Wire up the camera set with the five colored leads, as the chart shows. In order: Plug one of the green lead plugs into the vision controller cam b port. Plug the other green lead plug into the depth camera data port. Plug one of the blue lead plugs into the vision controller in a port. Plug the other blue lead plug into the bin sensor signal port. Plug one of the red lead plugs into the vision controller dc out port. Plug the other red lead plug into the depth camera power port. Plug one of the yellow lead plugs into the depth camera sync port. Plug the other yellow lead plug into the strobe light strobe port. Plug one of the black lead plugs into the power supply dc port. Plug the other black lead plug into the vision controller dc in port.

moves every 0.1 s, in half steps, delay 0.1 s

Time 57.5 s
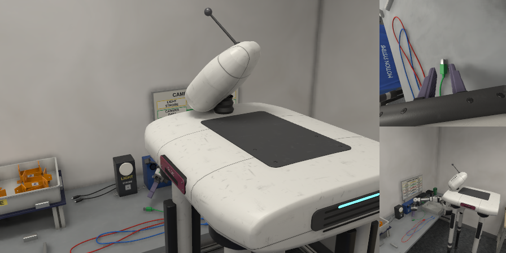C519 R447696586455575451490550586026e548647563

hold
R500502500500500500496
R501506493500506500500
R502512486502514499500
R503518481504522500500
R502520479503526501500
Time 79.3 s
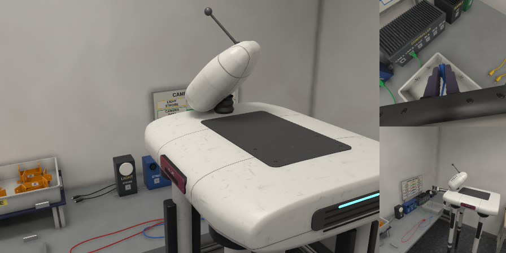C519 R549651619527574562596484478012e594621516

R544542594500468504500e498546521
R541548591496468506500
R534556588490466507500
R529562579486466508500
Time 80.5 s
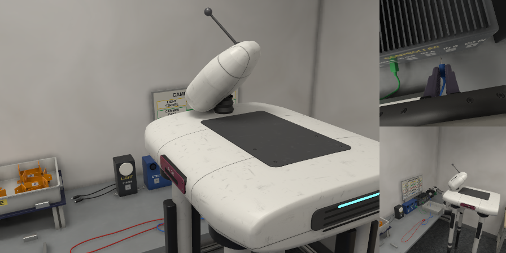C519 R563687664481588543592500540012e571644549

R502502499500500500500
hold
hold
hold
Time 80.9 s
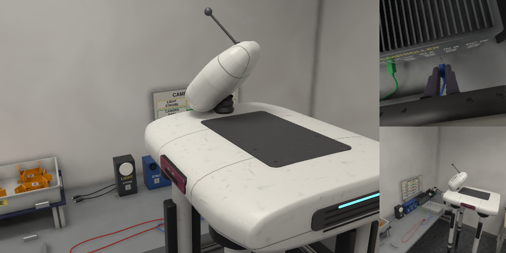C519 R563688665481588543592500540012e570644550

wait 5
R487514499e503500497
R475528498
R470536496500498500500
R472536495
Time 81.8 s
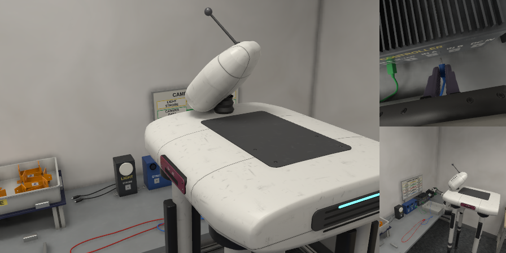C519 R560691665481588543592500540012e571645549

R478526501
R485512506
R492504508
R497502503
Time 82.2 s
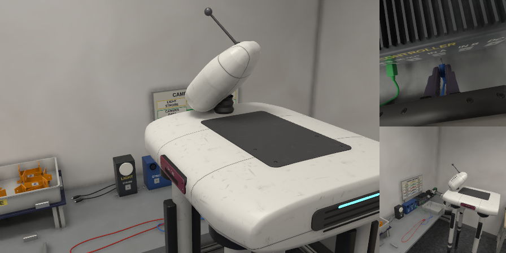C519 R555697665481588543591500541012e570648549

hold
hold
R498500505
R496500511
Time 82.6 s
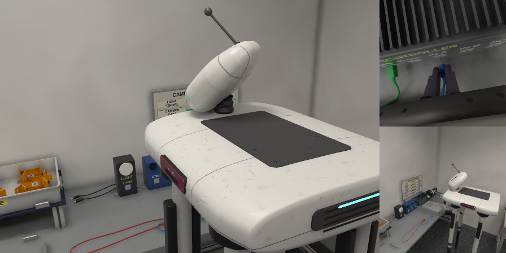C519 R555697665481588543591500541012e570648550

R493500514
R495500513
R494500516502500499500
R493500518
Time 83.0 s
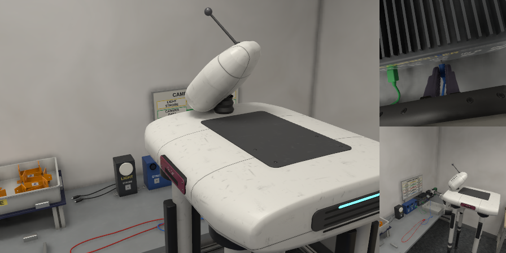C519 R554697668481589542591500541012e567648552

R493500518
R492500521
hold
hold
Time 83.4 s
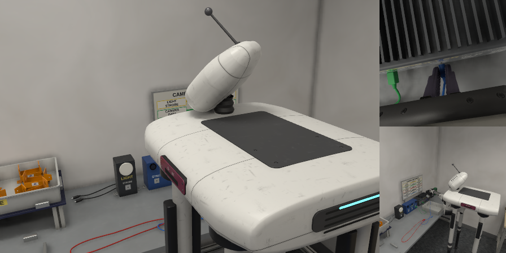C519 R554697668481589541591501541012e563647554

R493500514
R496500511
R496500506
R497500503
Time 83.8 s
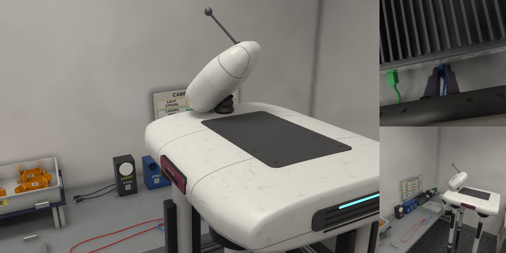C519 R554697668481589541591500541012e564647554

R497500503
hold
hold
R495500509
R494500511
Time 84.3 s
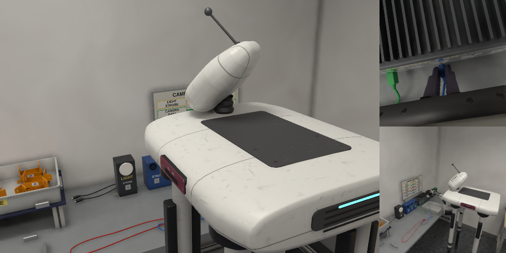C519 R554697668481588543591500541012e565648553

R492500517
R491500519
R491500519
hold
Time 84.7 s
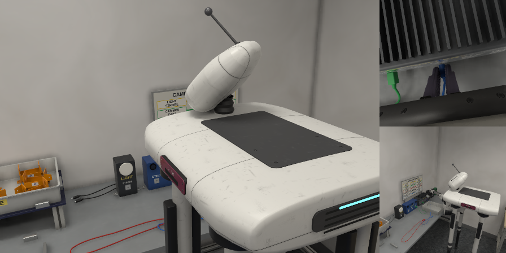C519 R554697669481589541591501541012e563647555

R494500511
R497498503
R498498501
R501498497
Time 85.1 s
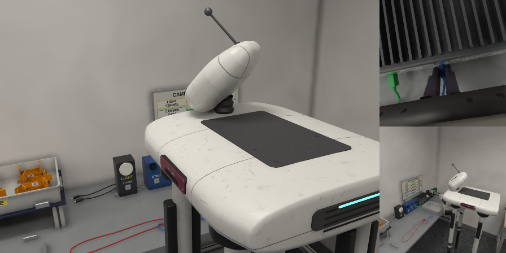C519 R553697669481589542591500541012e564648554

hold
hold
R501498497500500500514
hold
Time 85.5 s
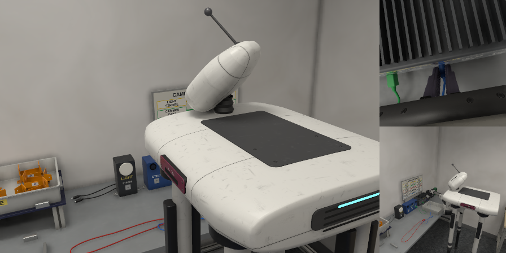C519 R553697669481588543591500541012e565648554

hold
hold
R499496498
R501478493500502500500e513482494
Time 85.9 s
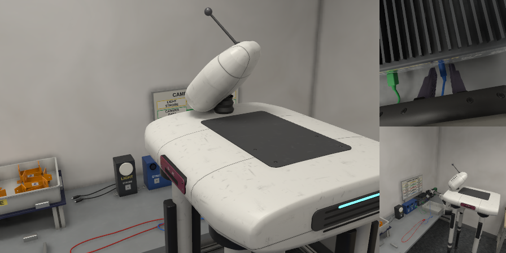C519 R554697669481588543591500541026e565648553

R502456484500506500500
R495444463500516500500
R483446442500528500500
R475466428502534499500
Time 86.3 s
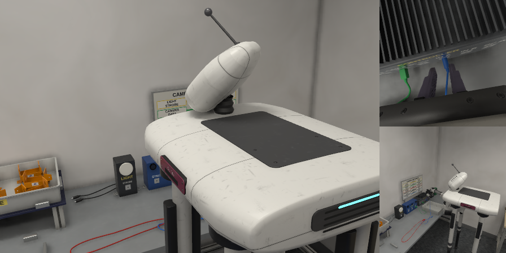C519 R553688663485588545595499532026e571644549

R468486422502536499500e554474443
R464498420499536498500
R462500419499536498500
R462500419500538500500
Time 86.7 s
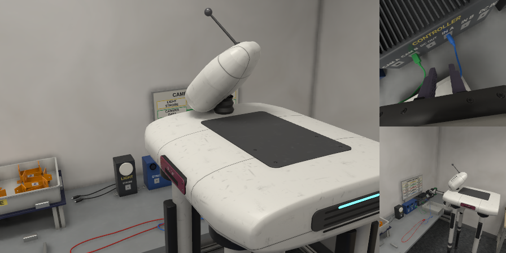C519 R546684646499588548600497506026e583638537

R464500420499538498500
R464500420497538499500e509476485
R463502418497538499500e505478491
R463502418497538499500e501484497
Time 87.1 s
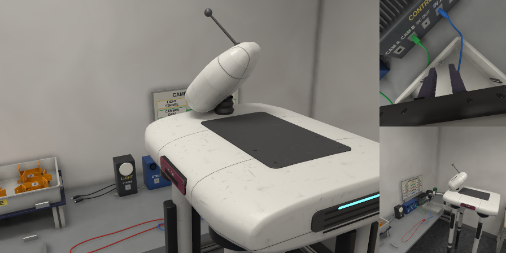C519 R539685628514588546597496478026e587634531

R462500419499538498500e497486503
R461502417497538499500e491488510
R461500417497538499500e490488513
R463500418497538499500
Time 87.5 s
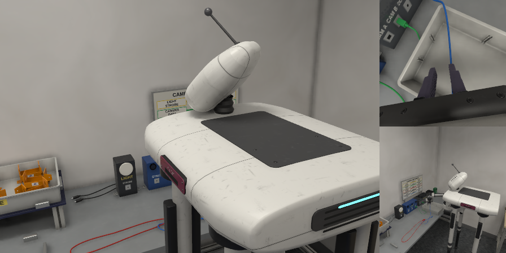C519 R531685610527588539587495452026e587631531

R463500416497538499500e482490523
R461500417497538499500e476456524
R460500415497538499500e464428527
R460500415495538498500e463440530
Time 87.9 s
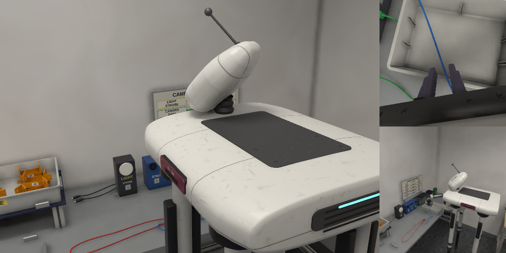C519 R523685592538588530571494429026e583626535

R460500415496538500500e458440528
R462508419496538500500e460460529
R463516422497538499500e463490534
R467530431496538500500e465504535
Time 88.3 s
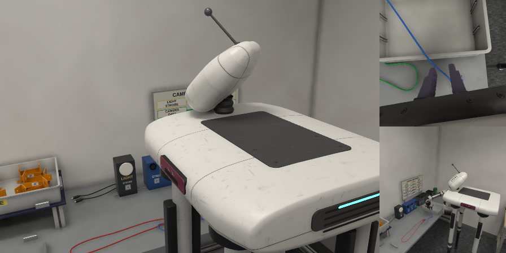C519 R515685574545588516548492413026e575614541

R472540442496534500500e464492531
R480540459498528501500e469494525
R488534473498520501500
R494520487498510501500
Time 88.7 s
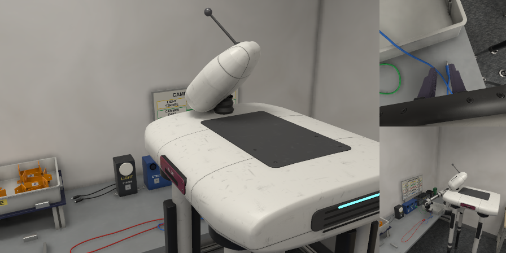C519 R510693563548588505527490404026e568614547

hold
hold
R500500500
R500504500500500500494
R500522496499500503500
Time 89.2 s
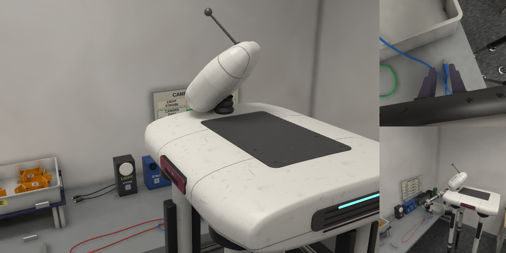C519 R510695562548588503524490404026e567615549

R500542491498500505500
R502546490498500505500
R504540494500500504500
R505532496
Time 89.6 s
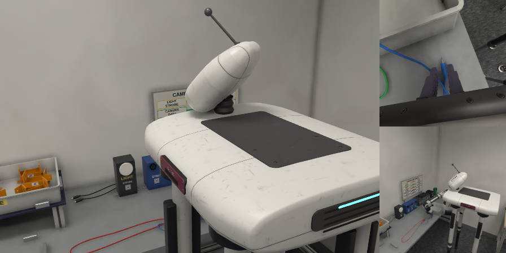C519 R510702561546589502524489404020e568620549

R505526498
R502514499
hold
R502506499498500501480
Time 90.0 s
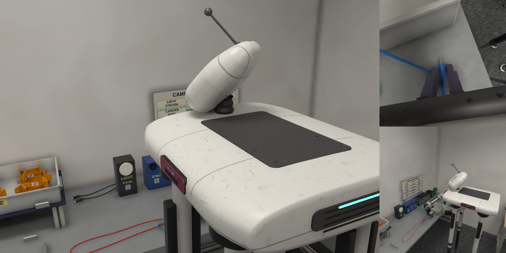C519 R511707560545589502524490404020e569623549

hold
hold
hold
hold
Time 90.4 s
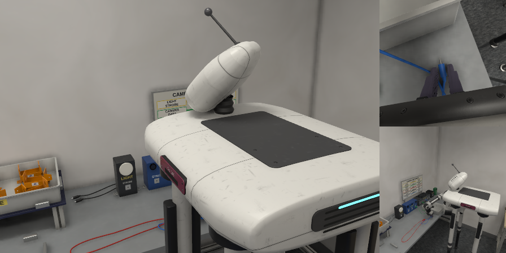C519 R511707560544590502525490404020e569623549

hold
hold
hold
hold
R506482495497494497500e500480496
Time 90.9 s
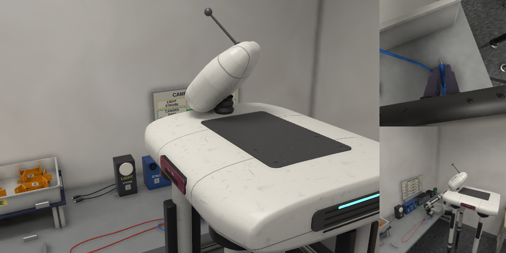C519 R511707560544590502524490404011e569623549

R515454494494488492500e498458490
R528426499494480487500
R540412506495474485500
R555416520498468486500
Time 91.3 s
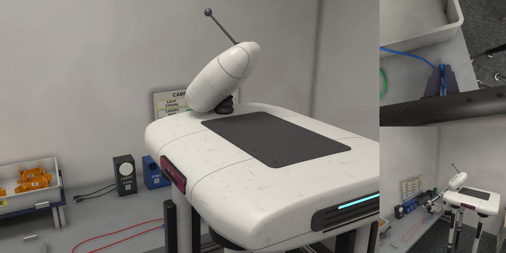C519 R515696560550587505535485407011e570616546

R563426533502466486500
R567442542506466489500
R569456548507464490500e555496427
R572470549506462493500e559514421
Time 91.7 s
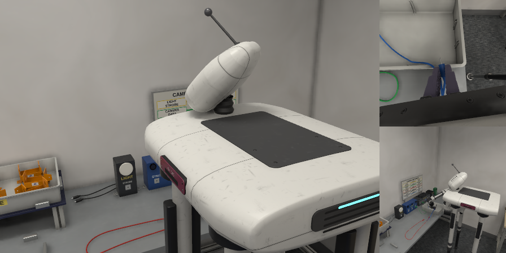C519 R529681567554582519555483418011e577604533

R573480551504462494500e551506418
R569486552504462494500e551520418
R569490552505462496500e549542419
R568494551504464498500e543536415
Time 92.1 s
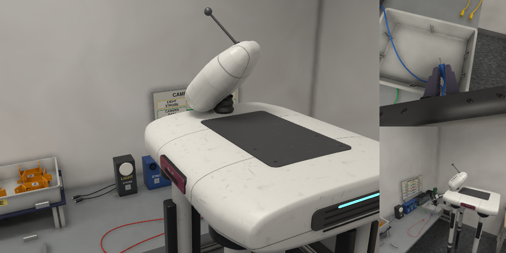C519 R544677579549579536575482437011e589607516

R565494548504466498500e530518421
R550494539504472498500
R536496528504480498500
R517498514502490499500
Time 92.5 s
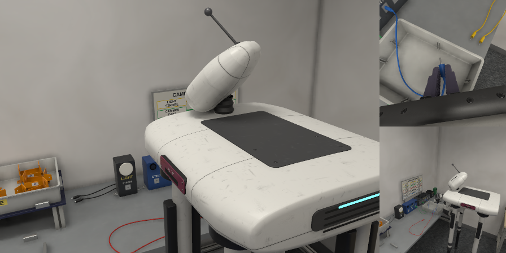C519 R556676588540578548588483455012e597613500

hold
hold
R500502500
hold
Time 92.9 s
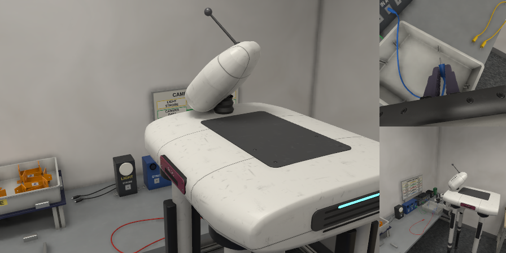C519 R557676589539578549589483457012e597613497

hold
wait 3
R493482503502496499500
R484464507504494498500
R476444511504490500500e492474497
